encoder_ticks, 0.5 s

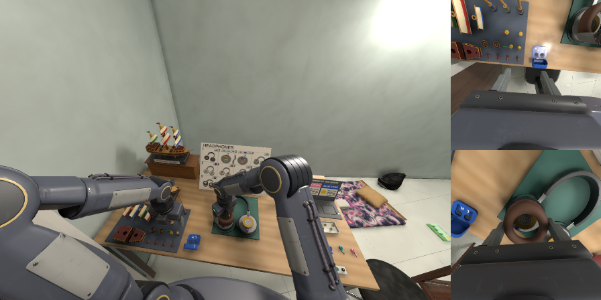R joints -35 62 -3 91 -22 41 7, 435 62 80, 0 0 -100, 70 -72 0, 89. L joints 1 8 -4 130 -28 43 16, 317 257 198, 0 -1 -100, 0 -100 1, 63. Torso joints 583. Base. Camera 58 12 808, 77 9 -63, 12 -99 0
1654,2753,2011,3080,1800,2511,2126,89,2059,2139,1998,3530,1724,2539,2230,63,583,0,0,2048

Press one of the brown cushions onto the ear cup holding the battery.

1655,2776,2006,3080,1796,2487,2131,88,2059,2139,1998,3530,1724,2539,2230,63,583,0,0,2048
